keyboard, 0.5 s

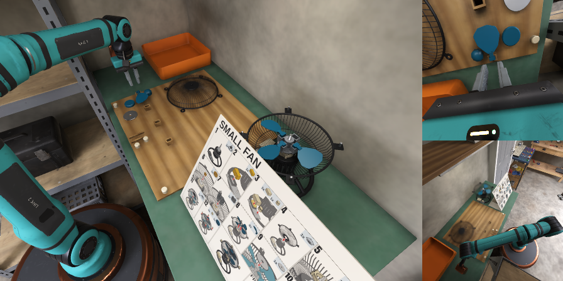R -358 552 851, -2 100 3, -86 0 -51, 22. Base. Camera 637, -3 74 67, 100 5 0

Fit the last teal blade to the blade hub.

> d1 f17 s2
